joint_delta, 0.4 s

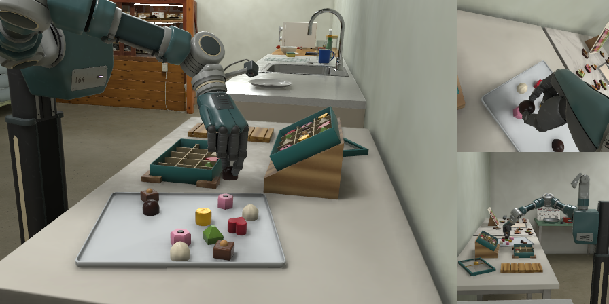R joints 113 36 -124 92 -111 71 -82, 644 -199 83, 1 0 -100, 79 -61 1, 11, tips 15 28 125, 16 64 125, 7 44 69, -10 41 61, -21 40 55. Torso joints 638. Base. Camera 992 -927 352, -42 86 -29, 90 44 3

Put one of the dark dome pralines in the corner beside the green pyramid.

R521495515666477554606489t502506498i501495499m500500500r499501499l500500500
